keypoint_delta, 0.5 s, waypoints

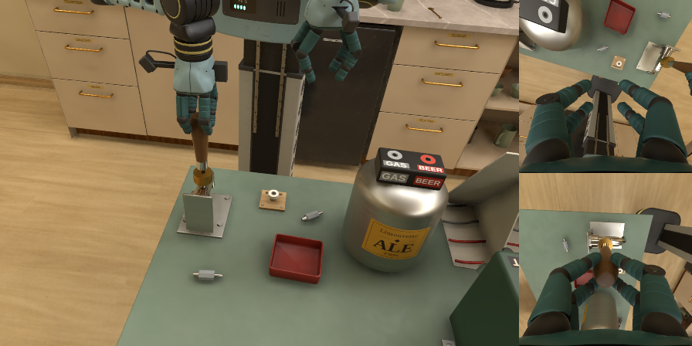R -93 397 591, 0 100 0, 8 0 100, 11, tips 20 -12 130, 19 15 130, -19 12 130, -19 -12 130. L 126 304 639, 0 100 0, -99 0 -17, 36, tips 19 26 131, 19 -26 131, -19 -26 131, -19 26 131. Camera 1464, 3 65 76, 100 -4 0

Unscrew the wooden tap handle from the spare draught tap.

R500499501521501523478501476t499510496i500485494m500487494r500514494 L499500500497500499506500501t500500500i500500500m500500500r500501500
